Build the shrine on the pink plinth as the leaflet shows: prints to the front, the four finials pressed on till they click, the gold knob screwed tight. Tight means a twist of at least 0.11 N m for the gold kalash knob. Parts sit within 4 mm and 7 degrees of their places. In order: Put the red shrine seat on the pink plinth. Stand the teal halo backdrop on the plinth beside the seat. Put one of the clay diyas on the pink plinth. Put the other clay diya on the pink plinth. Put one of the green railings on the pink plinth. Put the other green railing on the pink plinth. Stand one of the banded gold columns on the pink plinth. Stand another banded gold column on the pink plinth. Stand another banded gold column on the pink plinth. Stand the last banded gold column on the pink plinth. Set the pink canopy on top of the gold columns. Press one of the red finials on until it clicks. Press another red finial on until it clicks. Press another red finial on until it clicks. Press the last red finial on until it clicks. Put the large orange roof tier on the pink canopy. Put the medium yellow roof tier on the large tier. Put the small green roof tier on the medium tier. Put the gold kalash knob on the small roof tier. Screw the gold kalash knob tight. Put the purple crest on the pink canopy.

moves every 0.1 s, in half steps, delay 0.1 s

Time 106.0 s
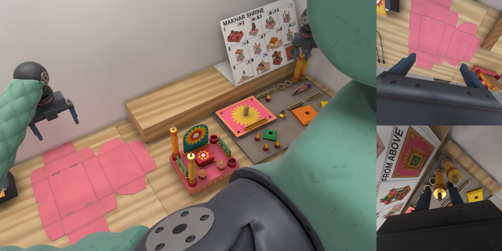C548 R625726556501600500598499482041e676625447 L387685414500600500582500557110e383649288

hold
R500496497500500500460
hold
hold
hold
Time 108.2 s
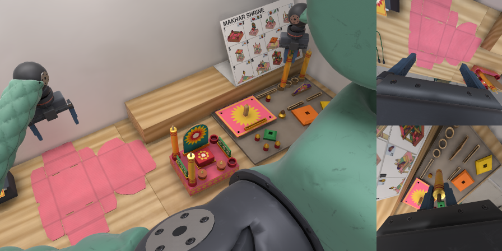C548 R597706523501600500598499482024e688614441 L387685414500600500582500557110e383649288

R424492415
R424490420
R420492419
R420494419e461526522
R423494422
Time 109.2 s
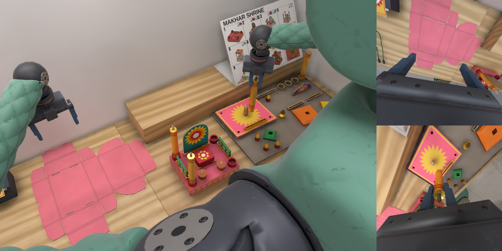C548 R554704481501600500598499482024e673627448 L387685414500600500582500557110e384649288

R416492429e426542528
R411494428e422546526
R413492429e415544525
R414494431e412544523
R421500439e414544517
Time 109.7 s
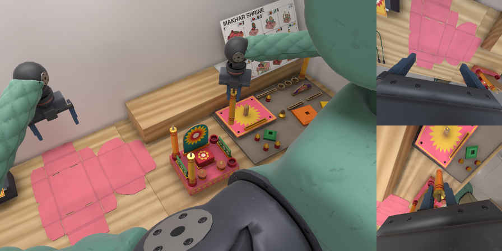C548 R530702462501600500598499482024e654637455 L387686414500600500582500557110e383649288

R429506447e421542512
R453514463e442532507
R476518479
R494512492
hold
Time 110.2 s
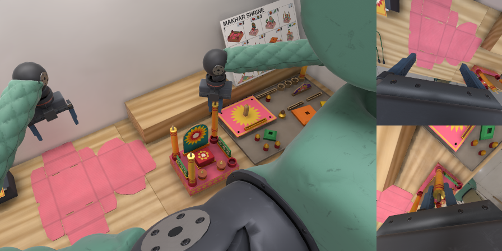C548 R516706452501600500598499482024e643643456 L386686414500600500582500557110e383649288

hold
hold
hold
hold
R503498500
hold
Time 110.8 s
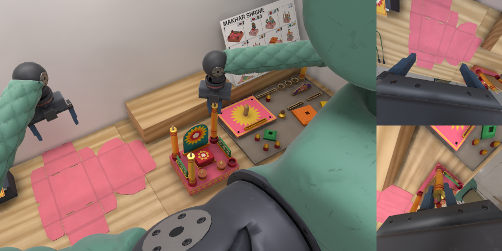C548 R517706452501600500598499482024e643643456 L386686414500600500582500557110e383649288

hold
hold
R503506497501500501500
R503514497
R503518497
R501518499
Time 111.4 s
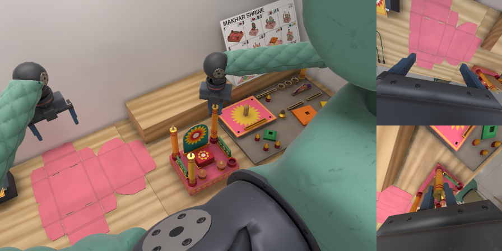C548 R517709452500600500598500482024e643644455 L386686414500600500582500557110e383649288

R501518499
R501518499
R503518497
R503514497
R501506499
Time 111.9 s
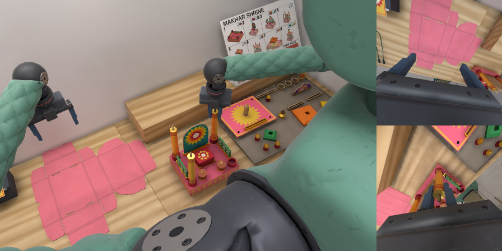C548 R517714452500600500598500482024e643647454 L386686414500600500582500557110e383649288

hold
hold
R501500499500500500515
R501500499500500500513
hold
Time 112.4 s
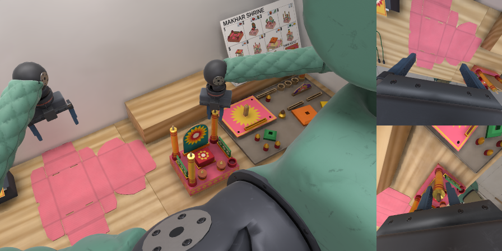C548 R517715452500600500598500482039e643647454 L386686414500600500582500557110e383649288

hold
R501492499
R501486499
R501474499
R501460499
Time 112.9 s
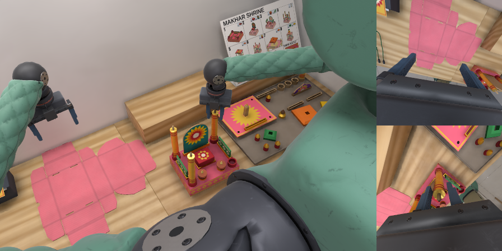C548 R517714452500600500598500482037e643646454 L386686414500600500582500557110e383649288

R501452499e492482512
R503446497e491478513
R512440508
R531434525
R553446546500500500504
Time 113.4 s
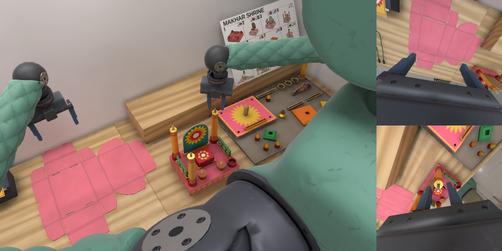C548 R520698455500600501598500482037e647639457 L386686414500600500582500557110e384649288

R571470562
R581492571
R584502574e559466486
R580506573
R580504573
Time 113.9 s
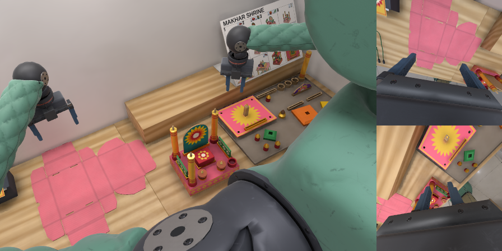C548 R540695474500600500598500482041e665628452 L387685414500600500582500557110e383649288

R580504573
R581504571
R580506570
R577504570e525478490
R580504573
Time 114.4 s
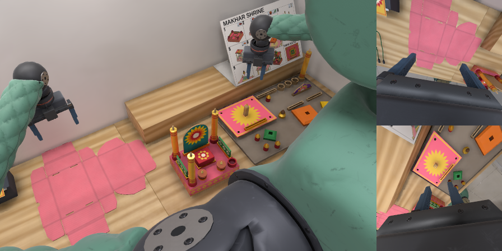C548 R562698494500600500598500482041e679620446 L387685414500600500582500557110e384649288

R580504573
R580504570
R580504570
R580504570
R577504570
